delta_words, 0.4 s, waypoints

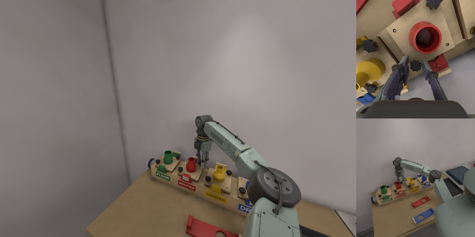R 134 441 580, 0 100 0, -53 0 85, 33. Base. Camera 571, 0 29 96, 100 0 0

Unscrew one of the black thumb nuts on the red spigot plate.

R right 0 cw 39 close 10 B500500500
